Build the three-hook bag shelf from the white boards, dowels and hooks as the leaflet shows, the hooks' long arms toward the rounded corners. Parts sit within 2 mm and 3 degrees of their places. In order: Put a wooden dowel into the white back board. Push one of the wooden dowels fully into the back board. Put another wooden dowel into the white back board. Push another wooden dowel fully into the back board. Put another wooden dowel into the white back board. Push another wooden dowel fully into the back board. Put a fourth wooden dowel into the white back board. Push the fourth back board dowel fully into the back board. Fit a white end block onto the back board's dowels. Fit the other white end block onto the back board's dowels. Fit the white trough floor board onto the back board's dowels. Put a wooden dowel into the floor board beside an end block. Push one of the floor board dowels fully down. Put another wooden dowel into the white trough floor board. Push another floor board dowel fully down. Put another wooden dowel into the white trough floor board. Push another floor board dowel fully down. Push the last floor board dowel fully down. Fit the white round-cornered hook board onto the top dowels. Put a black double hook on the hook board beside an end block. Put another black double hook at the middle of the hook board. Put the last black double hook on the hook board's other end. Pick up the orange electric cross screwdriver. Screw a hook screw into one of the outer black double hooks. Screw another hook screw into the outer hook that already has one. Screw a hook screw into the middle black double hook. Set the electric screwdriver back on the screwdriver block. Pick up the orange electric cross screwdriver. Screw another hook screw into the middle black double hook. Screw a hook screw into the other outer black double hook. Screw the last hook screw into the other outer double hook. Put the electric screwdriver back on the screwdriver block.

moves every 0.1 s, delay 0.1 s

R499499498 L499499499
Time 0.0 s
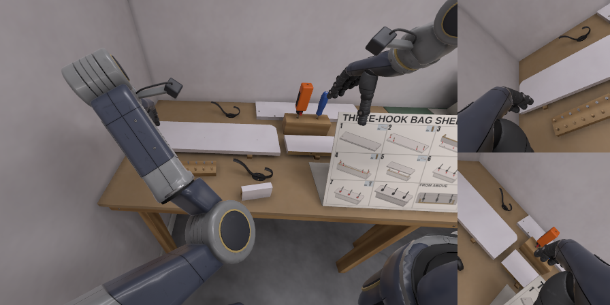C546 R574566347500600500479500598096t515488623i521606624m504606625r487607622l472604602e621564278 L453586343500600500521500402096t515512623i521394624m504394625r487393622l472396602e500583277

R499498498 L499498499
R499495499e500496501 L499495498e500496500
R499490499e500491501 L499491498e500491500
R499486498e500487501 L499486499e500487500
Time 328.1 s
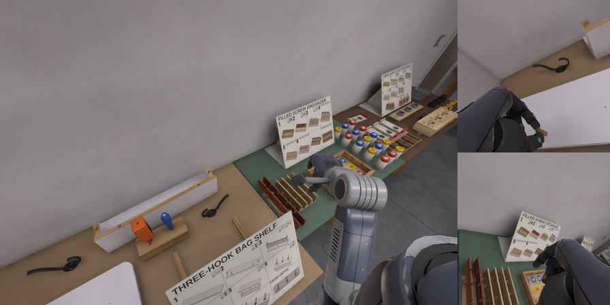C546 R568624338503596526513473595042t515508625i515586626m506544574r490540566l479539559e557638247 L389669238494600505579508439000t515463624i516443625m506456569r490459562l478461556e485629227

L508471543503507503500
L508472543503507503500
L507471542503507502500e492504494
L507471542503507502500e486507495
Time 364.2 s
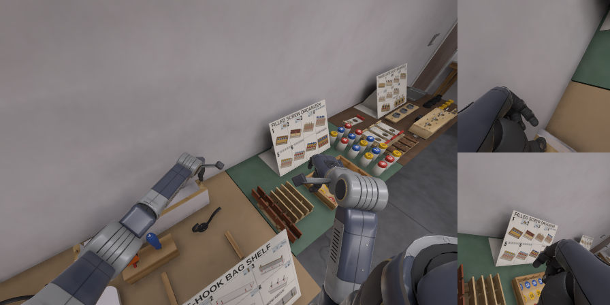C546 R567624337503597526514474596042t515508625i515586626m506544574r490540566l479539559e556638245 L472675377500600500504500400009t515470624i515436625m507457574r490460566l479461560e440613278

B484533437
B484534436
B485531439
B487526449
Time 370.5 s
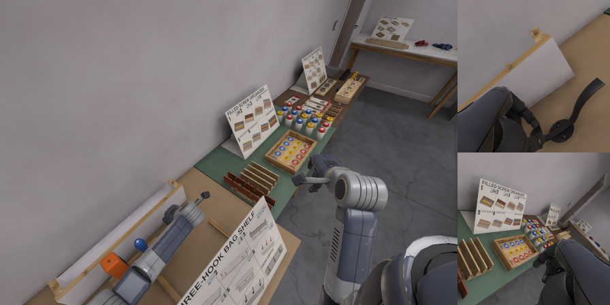C546 R568624338503596526513473595042t515508625i515586626m506544574r490540566l479539559e557638247 L453699336501600499582499443001t515465624i516442626m507456564r490459557l478459552e440633250

hold
hold
L500492498
L500485498
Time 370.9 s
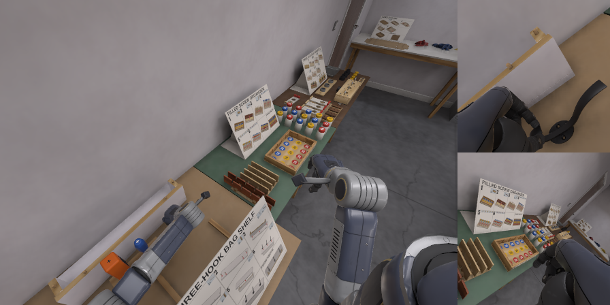C546 R568624338503596526513473595042t515508625i515586626m506544574r490540566l479539559e557638247 L453698336501600499582499443001t515465624i516442626m507455563r490458556l478458551e440633250

L502483497500501500500
L505484495500502500500
L512489490500506500500
L519495485500509500500
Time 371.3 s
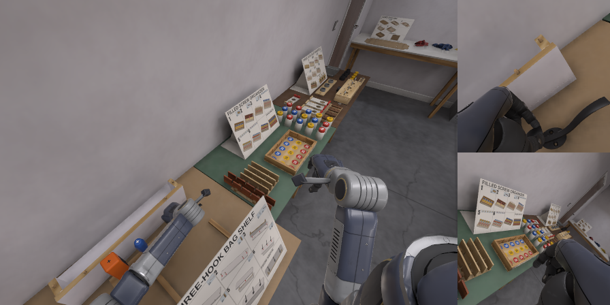C546 R568624338503596526513473595042t515508625i515586626m506544574r490540566l479539559e557638247 L454692335501600499581499441001t515465624i516442626m507455563r490458556l478458551e440633248

L519500485500509500500
L514501489501507500500
L507501494501504500500
hold
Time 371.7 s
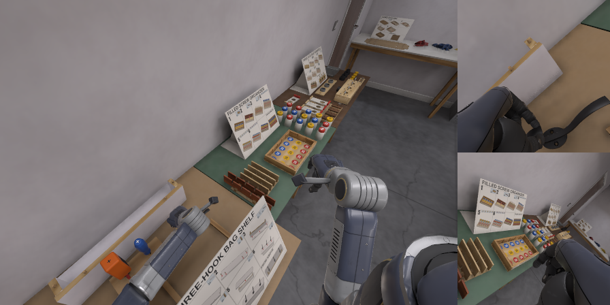C546 R568624338503596526513473595042t515508625i515586626m506544574r490540566l479539559e557638247 L461691330500600500573500432001t514465624i516442626m507455563r490458556l478458551e441635242

L500500499t503486496r500499500
hold
L501499500
L505501505
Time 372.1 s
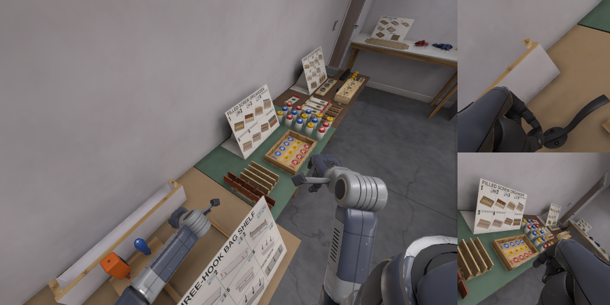C546 R568624338503596526513474595042t515508625i515586626m506544574r490540566l479539559e557638247 L462692329500600500572500431001t515465624i516442626m507455563r490457556l478458551e441635242

L510504511
L509505510
L506505507
L502506502
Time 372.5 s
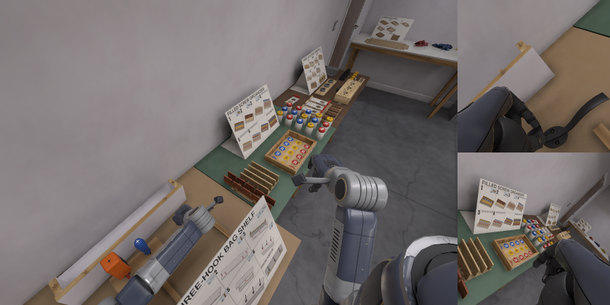C546 R568624338503596526513473595042t515508625i515586626m506544574r490540566l479539559e557638247 L465693333500600500572500431001t516465624i516442626m507455563r490457556l478458551e442634248

L498505497
L496504495500500500500
L495503494
L495503494
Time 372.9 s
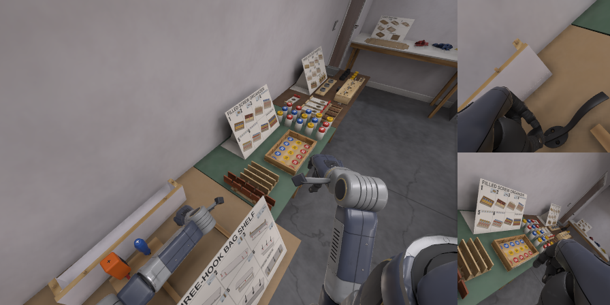C546 R568624338503596526513473595042t515508625i515586626m506544574r490540566l479539559e557638247 L465696333500600500572500431001t515465624i516442626m507455563r490457556l478458551e442634248

L495504495
L495504496
L495504495
L496503496
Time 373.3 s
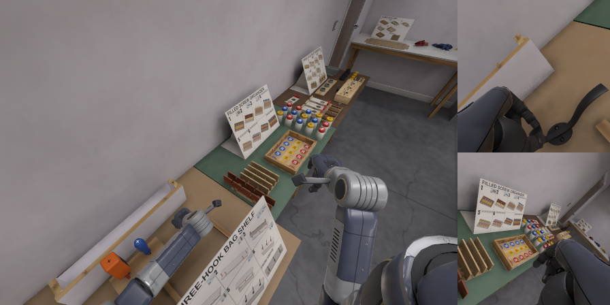C546 R568624338503596526513473595042t515508625i515586626m506544574r490540566l479539559e557638247 L463697331500600500572500431001t515465624i516442626m507455563r490457556l478458551e442634245

Lt501490496i502511496
L499500499t500496499i500504499
Lt500501500i500499500
Lt500502500i499498500
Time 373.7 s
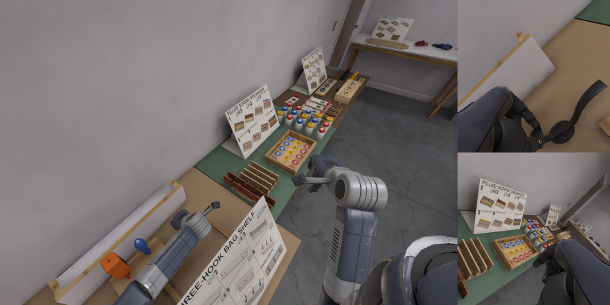C546 R568624338503596526513473595042t515508625i515586626m506544574r490540566l479539559e557638247 L462698330500600500572500431002t515465624i516442626m507455563r490457556l478458551e442635244

Lt501503500i500497500
Lt501504500i500496500
Lt500506500i499493500m500502503r500502503l500501501
Lm500502505r500502506l501502505
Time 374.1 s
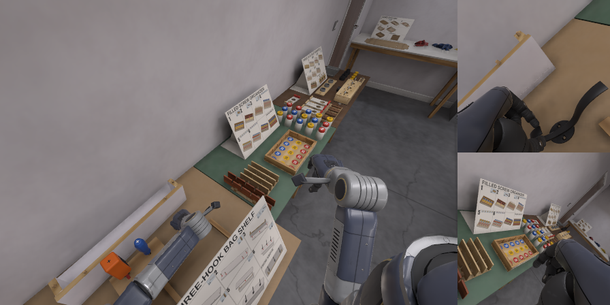C546 R568624338503596526513473595042t515508625i515586626m506544574r490540566l479539559e557638247 L462698330500600500572500431007t516469624i516438626m507455563r490457556l478458551e442635244

Lm500501507r500501504l500501504
Li500499500r500500503l500501503
Lr500500502l500500502
Lm499500502
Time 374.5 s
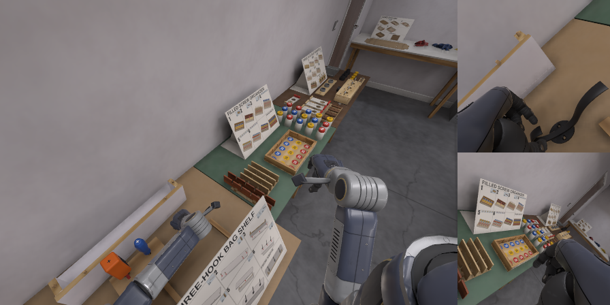C546 R568624338503596526513473595042t515508625i515586626m506544574r490540566l479539559e557638247 L462698330500600500572500431013t515473624i515432626m507457570r490459561l478460555e441635244

Lm499500502r500500502l501500502
Lm500500502r500500502
Lm500500502r500500502l500500502
Lm500500502r500500502l500500502
hold
Lm500499501r500501501
Lr500501501
hold
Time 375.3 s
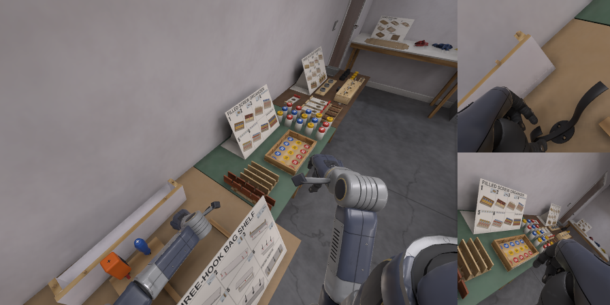C546 R568624338503596526513473595042t515508625i515586626m506544574r490540566l479539559e557638247 L462698330500600500572500431014t515473624i515432626m506457574r490460566l478461559e441635244

hold
L499487499
L497474498
L487467493501501501500
L476465488502503502500
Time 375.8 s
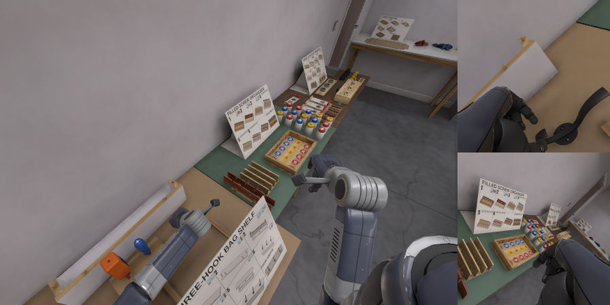C546 R568624338503596526513474595042t515508625i515586626m506544574r490540566l479539559e557638247 L461693330500600500572500431014t515473624i515432626m506456574r490460566l478461559e441635243

L468463485503504502500
L464461484504504503500
L463461484504504503500
L463461484503504503500
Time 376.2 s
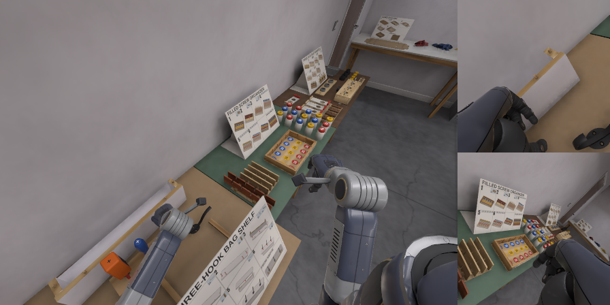C546 R568624338503596526513473595042t515508625i515586626m506544574r490540566l479539559e557638247 L449677325497600504569505427014t515473624i515432626m506456574r490460566l478461559e444638228

L463461484503504504500
L463461484504504504500
L463462483504504503500
L464462483503504503500
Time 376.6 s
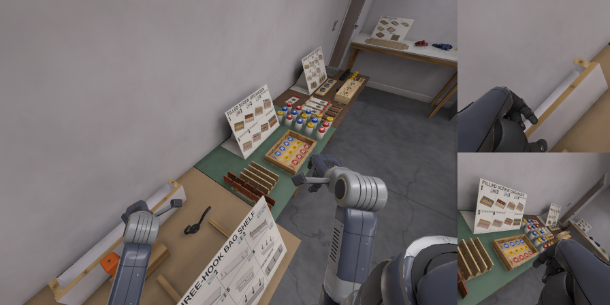C546 R568624338503596526513474595042t515508625i515586626m506544574r490540566l479539559e557638247 L432660319493599510564512424014t515473624i515432626m506456574r490460566l478461559e451638218

L464461483503504503500
L463461484504505503500
L463461484504505503500
L464462484503504503500
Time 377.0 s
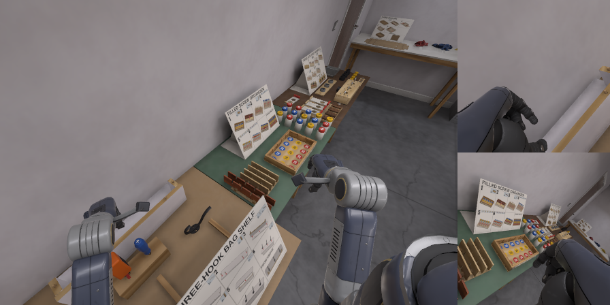C546 R568624338503596526513473595042t515508625i515586626m506544574r490540566l479539559e557638247 L416643312490598516558519421014t515473624i515432626m506456574r490460566l478461559e454638218

L468466486503503503500
L474472488502503502500
L482480491501502501500
L490488494501501501500
